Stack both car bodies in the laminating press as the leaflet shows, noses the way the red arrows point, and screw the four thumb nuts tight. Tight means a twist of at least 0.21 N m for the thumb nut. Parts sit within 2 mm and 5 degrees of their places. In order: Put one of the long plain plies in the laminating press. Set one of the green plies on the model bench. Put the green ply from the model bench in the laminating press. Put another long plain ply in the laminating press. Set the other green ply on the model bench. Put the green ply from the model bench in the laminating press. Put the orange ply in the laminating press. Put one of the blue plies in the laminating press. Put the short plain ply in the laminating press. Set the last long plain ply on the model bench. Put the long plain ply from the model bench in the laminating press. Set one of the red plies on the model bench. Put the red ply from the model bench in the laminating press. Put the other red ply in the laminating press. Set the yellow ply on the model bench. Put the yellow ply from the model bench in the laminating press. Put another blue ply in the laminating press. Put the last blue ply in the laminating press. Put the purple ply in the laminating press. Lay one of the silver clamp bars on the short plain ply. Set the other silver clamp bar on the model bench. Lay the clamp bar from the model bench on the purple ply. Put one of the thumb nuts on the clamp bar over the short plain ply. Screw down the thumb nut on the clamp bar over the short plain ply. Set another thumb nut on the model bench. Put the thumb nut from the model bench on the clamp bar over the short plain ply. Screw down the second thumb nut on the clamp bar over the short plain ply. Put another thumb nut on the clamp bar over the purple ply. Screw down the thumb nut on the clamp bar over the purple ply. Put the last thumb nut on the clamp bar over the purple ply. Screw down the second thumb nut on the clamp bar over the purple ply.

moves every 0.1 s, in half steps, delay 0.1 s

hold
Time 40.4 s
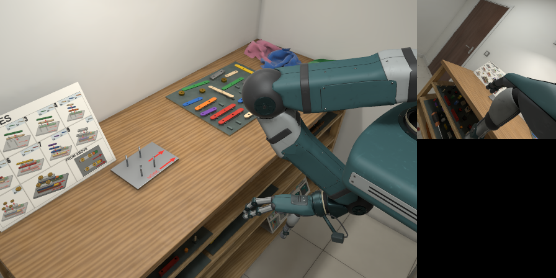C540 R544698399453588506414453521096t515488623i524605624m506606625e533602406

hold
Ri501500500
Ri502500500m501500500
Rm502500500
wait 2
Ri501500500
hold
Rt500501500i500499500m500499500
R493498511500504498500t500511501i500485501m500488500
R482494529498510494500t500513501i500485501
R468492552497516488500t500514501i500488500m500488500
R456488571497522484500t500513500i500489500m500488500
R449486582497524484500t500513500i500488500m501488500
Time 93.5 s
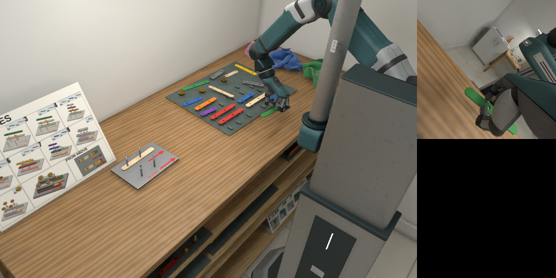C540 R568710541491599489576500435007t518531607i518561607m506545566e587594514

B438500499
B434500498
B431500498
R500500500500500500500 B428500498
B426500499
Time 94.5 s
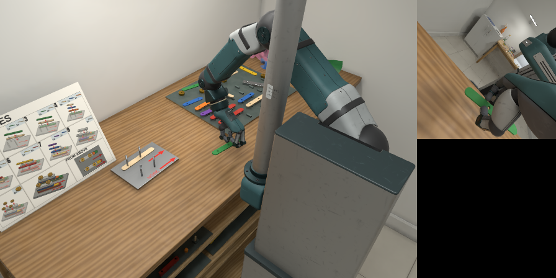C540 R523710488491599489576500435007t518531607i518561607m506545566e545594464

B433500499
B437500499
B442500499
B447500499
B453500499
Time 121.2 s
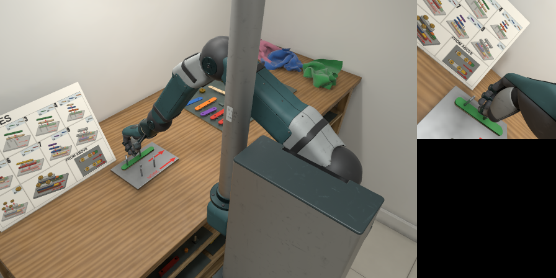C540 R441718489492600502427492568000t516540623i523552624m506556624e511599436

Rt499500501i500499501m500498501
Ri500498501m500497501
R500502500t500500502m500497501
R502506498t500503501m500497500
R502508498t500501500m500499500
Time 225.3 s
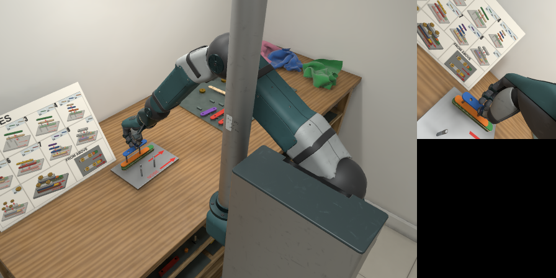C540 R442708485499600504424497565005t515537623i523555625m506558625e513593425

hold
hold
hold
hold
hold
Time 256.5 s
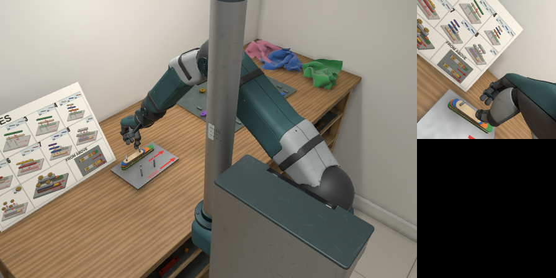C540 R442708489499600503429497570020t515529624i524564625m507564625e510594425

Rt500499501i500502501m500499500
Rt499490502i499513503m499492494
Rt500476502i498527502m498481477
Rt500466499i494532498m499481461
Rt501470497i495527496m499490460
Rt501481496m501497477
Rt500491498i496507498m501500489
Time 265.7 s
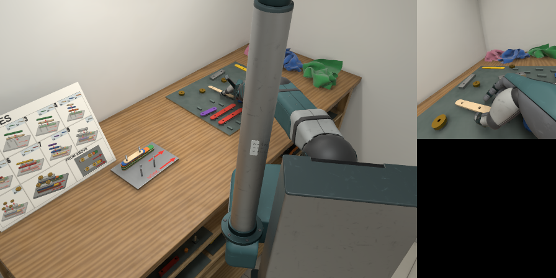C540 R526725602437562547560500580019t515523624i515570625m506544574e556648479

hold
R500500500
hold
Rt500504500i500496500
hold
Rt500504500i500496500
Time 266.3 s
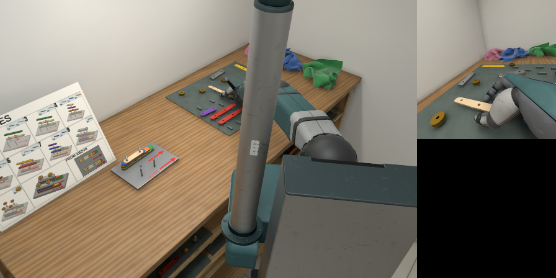C540 R526727602437562547560500580015t515526624i516567625m506544574e556650479

Rt500503500i500496500
Rt500503500i500496500
R503500500t500503500i500496500
Rt500503500i500496500
Rt500499500i500498500
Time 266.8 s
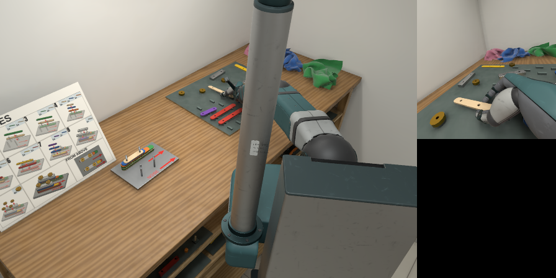C540 R526727602437562547560500580009t516529624i516563626m506544574e556650479

Rt500505499i501494498m500500499
Rt501512497i502488496m500500497
Rt501518494i502484494
Rm500500497
Rt502518494i503484494m500500497
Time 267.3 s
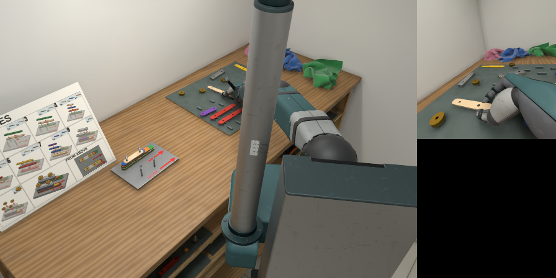C540 R526727602437562547560500580006t515531624i516560625m506544572e556650479

Rt502517495m500500497
Rm500500497
R500498500i502484494m500500497
R500488500
R500474500m500500497
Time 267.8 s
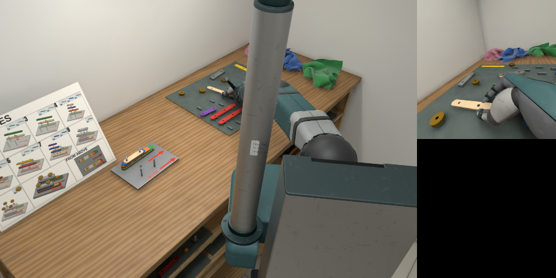C540 R526726602437562547560500580006t515531624i516561625m506544567e556649479

R497450497
R494432491t503517495m500500497
R485432464500496500500
R474444433500494500500
R466456410500492500500
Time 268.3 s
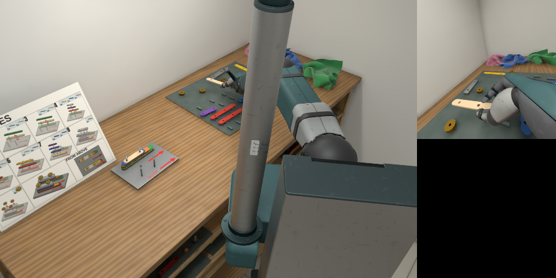C540 R524713597436562547559500581006t515531624i516561625m506544563e555632480

R463464402499492501500
R460470399499492501500
R458472399499490501500
R456470398500490500500
R455470399500488500500
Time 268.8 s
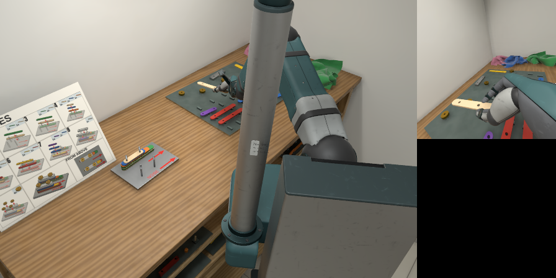C540 R515703571433561542553500585006t516531624i516561625m506544563e550606473

R456470398499488501500
R456472398499488501500
R456470398500488503500
R455470399501486501500
R455470399500486500500
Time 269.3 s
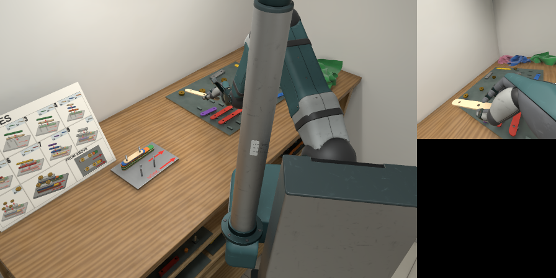C540 R503694543428560535544500590006t516531624i516561625m506544563e545587460

R455470399499486501500
R456470398499486501500
R456472398499484501500
R455474396500482503500
R455478396500482503500
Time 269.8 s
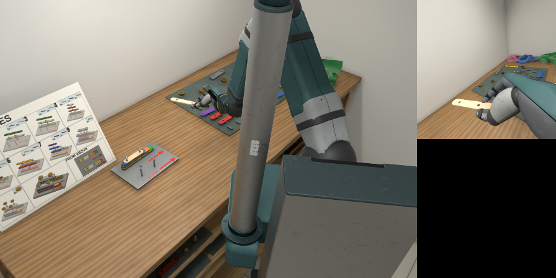C540 R494687519424560526533500594006t516531624i516561625m506544563e542577450

R455486396499480501500
R456492395499480501500
R456500395500480503500
R456508395500478503500
R453516395500476500500
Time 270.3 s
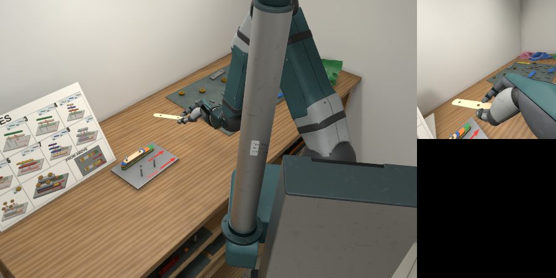C540 R484685492420558514517500599006t516531624i516561625m506544563e537571440

R453522395499476501500
R456526395499476501500
R458530396499476501500
R460528402500476503500
R471520430499482501500
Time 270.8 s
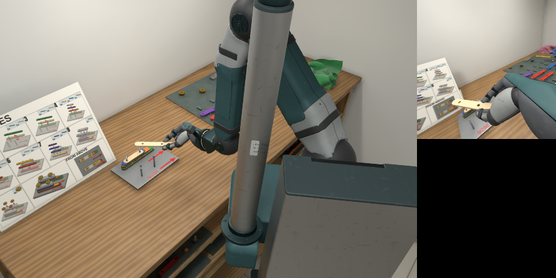C540 R472691463418558495494500600006t516531624i516561625m506544563e523576433

hold
hold
R499500499
hold
R499500499
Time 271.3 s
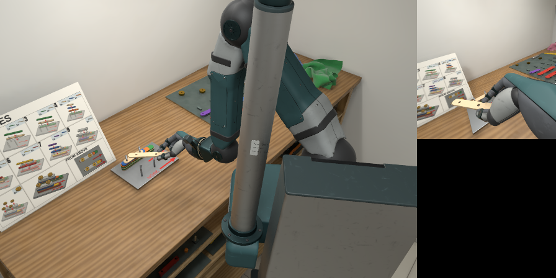C540 R470692460419558492491501600006t516531624i516561625m506544563e521577432

hold
R492500494500496500500
R473502484501492501500
R455504471501488501500
R441508457500484500500
R434510441500480500500
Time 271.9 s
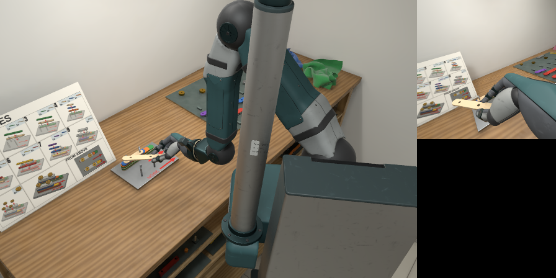C540 R463693455419557487485500599006t516531624i516561625m506544563e517578429

R437514427500478500500
R445518417499478501500
R456522412499478501500
R470526406499478501500t504517494m500501500
R480528402499478501500
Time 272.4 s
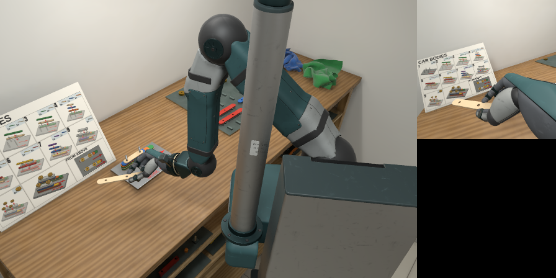C540 R450697438422557473468501595006t516531624i516561625m506544563e509582422

R487530398499478501500
R493532398499478501500
R494530402499478501500
R496528407499478501500
R497524419499482501500t500517495
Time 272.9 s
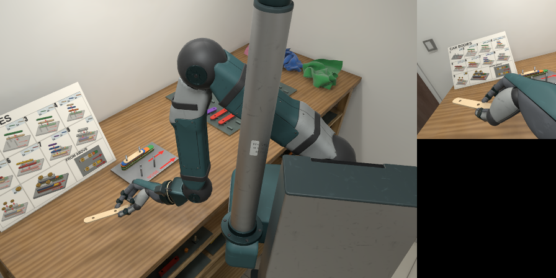C540 R446705412428556458450501587006t518531624i516561625m506545563e499590410

R498518435499484501500
R498512458
R499506479500494500500
hold
hold
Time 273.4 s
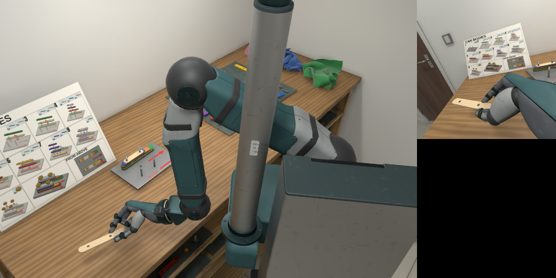C540 R445710398433555450441501580007t516531624i516561625m506545563e495595403

hold
R508522503500500500500
R515546507501500501500
R518564510503502500500
R518566513503502500500
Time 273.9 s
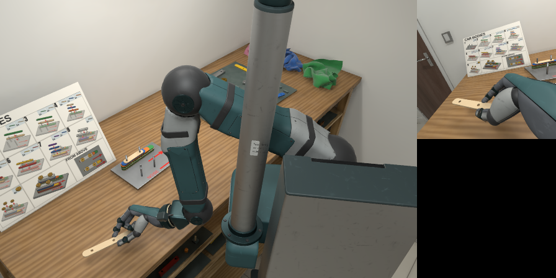C540 R447716399433556451441500580007t516531624i516561625m506545563e493600403

R518556513
R515540510500502500500
R513528510500502500500
R511524509
R507516504
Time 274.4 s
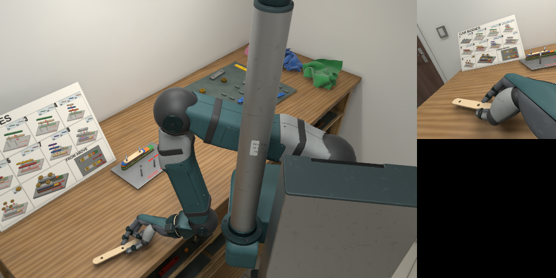C540 R451728401432556453442499582007t516531624i516561625m506545563e488614406

R503506503500500500500
R501500501
hold
Rt501513496i501488496
Rt500505499i500496499
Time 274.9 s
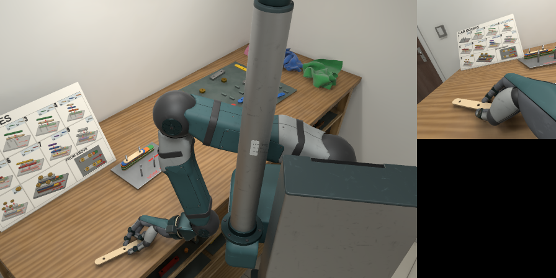C540 R451729402432556453443499582007t516531624i516561625m506545563e487616406

Rt500499500i500501500
Rt500497500i501503500
Rt500495500i500504500
Rt500493500i500507500m500498503
Rt499495500m500500506
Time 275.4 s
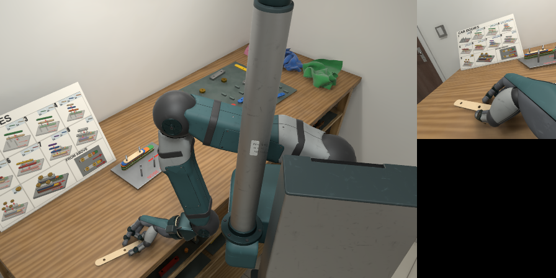C540 R451729402432556453443499582015t516526624i516566625m507545564e487616406

Rm500500506
Ri499501500m500500506
Rm500499505
R499496499m500500502
R499482499m500500502
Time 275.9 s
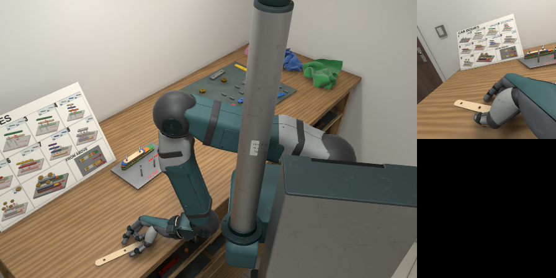C540 R451729402432556453443499582019t516523624i515570625m507544572e487616406

R500464500m500500502
R501448501
R500440500
R500444500
R500454500
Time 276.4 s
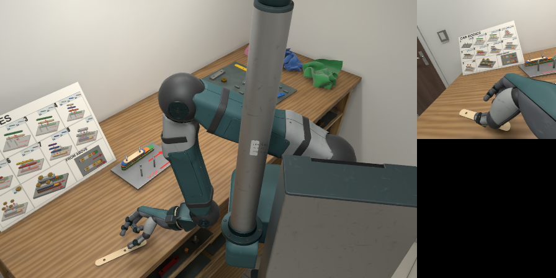C540 R451718402432556453443499582019t515523624i515570625m507543574e491605406

R500474500
hold
hold
hold
R501498499i500501500
Rt500497501i501506501m499500504
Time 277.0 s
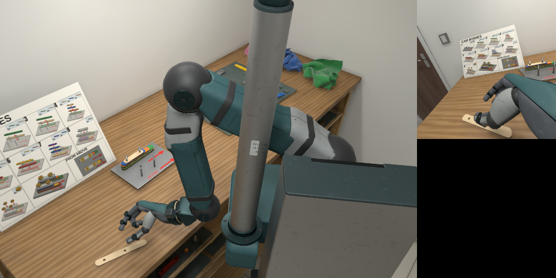C540 R451713402432556453442499582019t515523624i515570625m507544574e493599406

Rt500486502i500517502m499505523
Rt500474501i506527501m497528544
Rt500472499i506524499m497552543
Rt500479496i506518496m499552525
Rt500489497i504509497m503536506
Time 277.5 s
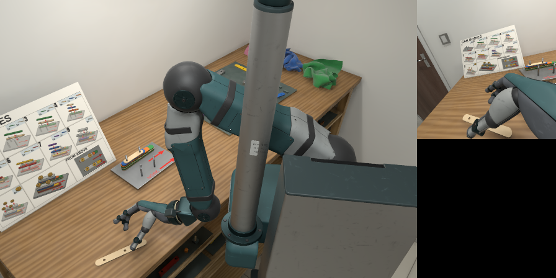C540 R451713402432556453442499582080t515496625i521600626m503581623e494599405

Rm503517500
Ri502504499
hold
R500500500
R501498507506500497500t500517502i500488501m500488500
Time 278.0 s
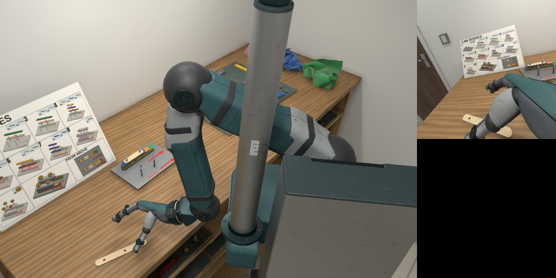C540 R451713402432556453442499582096t515488623i524605625m506606625e494599405

R507496518514498492500i500488501
R512494533524494485500t500514501i500489500m500488500
R516492545533492479500t500510499i500491499m501488500
R519490554539488477500t500510500i500490500m501488500
R520490558540486472500t500512500i500489500m500488500
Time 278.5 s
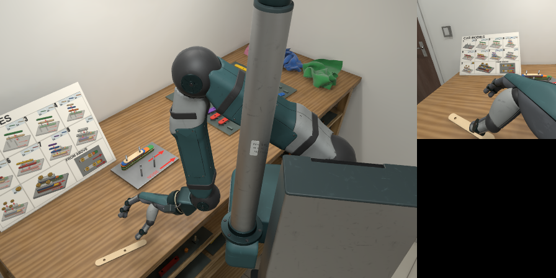C540 R455712410442572462438491578065t515508625i524588625m506588625e498592409

R520490561540484469500t500511500i500488500m500488500
R520488564539482468500t500509500i500488500m500488500
R520490564537478467500t500509500i500488500m500488500
R522490565537476467500t500509500
R522492565533476468500t500504500i500494500m500494500
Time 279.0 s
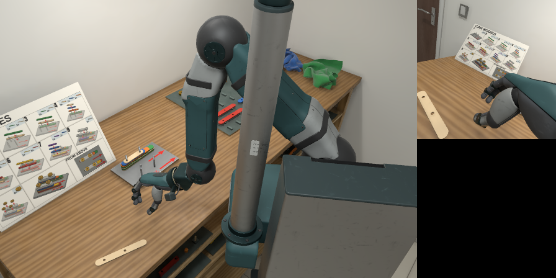C540 R461711426471594484422486562031t515523625i524569626m507569626e509579416

R520492564530476468500t500504500i500496500m500496500
R518494555524478471500t500504499i500497499m500497499
R513494545519480476500t500501500i500499500m500499500
R509496530512486483500t500501500
hold
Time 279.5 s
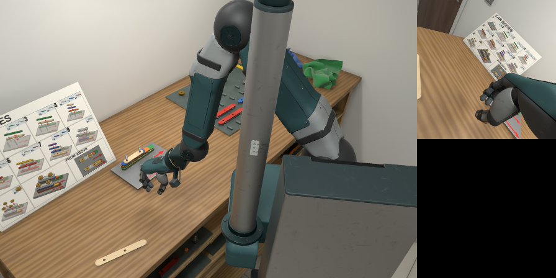C540 R467709441498600503409497541021t515529625i524564626m506564625e518573420

R503498506
hold
hold
B500500497
B500500488
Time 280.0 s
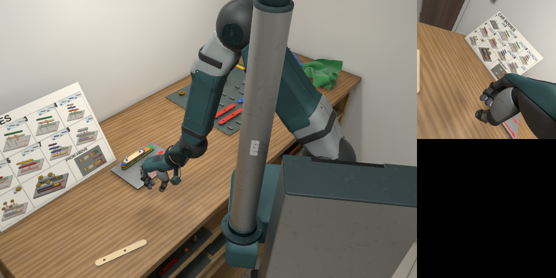C540 R467709441499600503409497541020t515529625i524564626m506564626e519573420

B500500474
B500500460
R501500501 B500500448
B500500438
R502500501 B500500430
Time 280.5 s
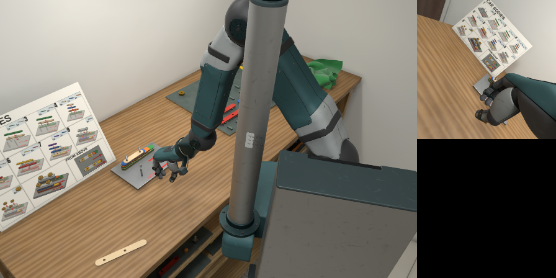C540 R478709456499600503416497555020t515529625i524564626m506564626e525573427

B500500424
B500500422
B500500423
B500500426
B500500432
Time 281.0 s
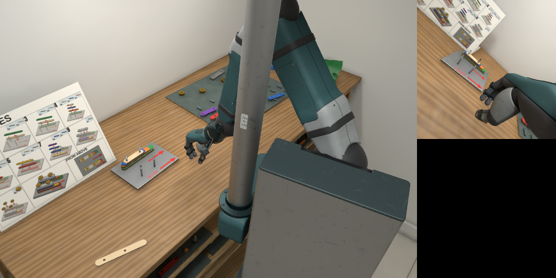C540 R502709478500600503435498576020t515529625i524564626m506564626e540573437

B500500440
R500500500 B500500450
B500500462
B500500476
hold
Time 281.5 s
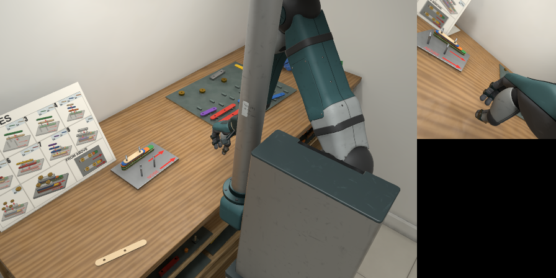C540 R519709488501600503448497585020t515529625i524564626m506564626e550573441

R498500498 B496500499
B488500501
B478500500
B469500500
B461500500
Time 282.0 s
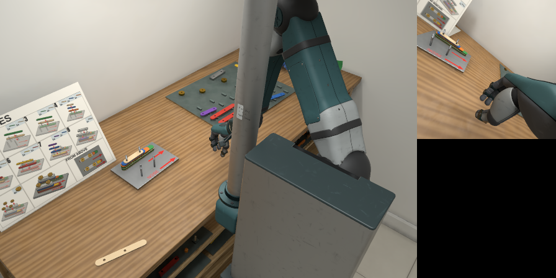C540 R515709483500600503448498586020t515529625i524564626m506564626e547573438

B454500500
B447500500
B441500500
B435500500
B432500500
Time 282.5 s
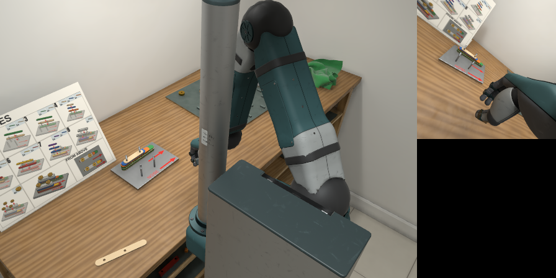C540 R496709460501600503448497586020t515529625i524564626m506564626e526573413

B429500500
B428500500
B428500499
B428500499
B430500500
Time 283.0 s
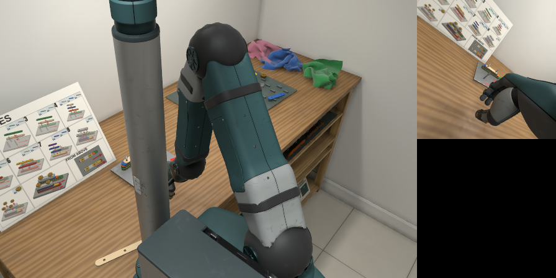C540 R474709434501600503448497586020t515529625i524564626m506564626e506573390

B434500500
B438500500
B443500500
B450500500
B457500499
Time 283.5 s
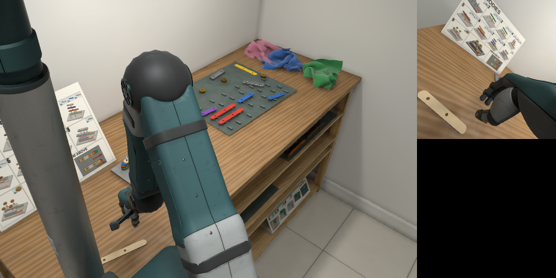C540 R452709409501600503448497586020t515529625i524564626m506564626e484573365

B464500499
B473500500
B482500500
B491500500
R502500502
